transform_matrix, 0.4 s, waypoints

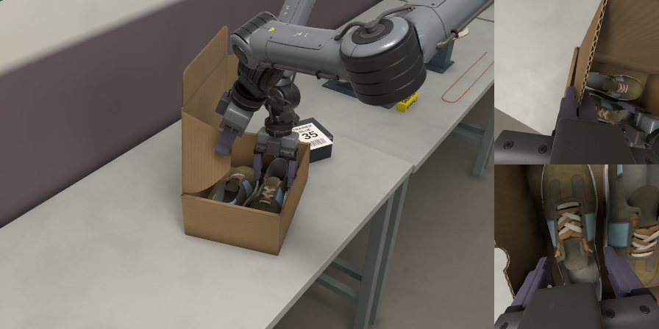R 395 46 76, 6 20 -98, 96 -28 0, 75. L 507 189 267, 36 -9 -93, -23 -97 0, 7. Base. Camera 437 1156 930, 2 -81 -59, -100 -2 0
right matrix: 0.277 0.959 0.058 0.395 0.938 -0.283 0.203 0.046 0.211 -0.002 -0.978 0.076; gripper: 0.075
left matrix: 0.902 -0.233 0.364 0.507 -0.216 -0.972 -0.089 0.189 0.375 0.002 -0.927 0.267; gripper: 0.007
base: 0.000 0.000 0.000

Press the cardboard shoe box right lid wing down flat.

right matrix: 0.320 0.946 0.050 0.394 0.907 -0.321 0.274 -0.014 0.275 -0.042 -0.960 0.209
left matrix: 0.901 -0.232 0.366 0.507 -0.214 -0.973 -0.090 0.188 0.376 0.003 -0.926 0.268; gripper: 0.006
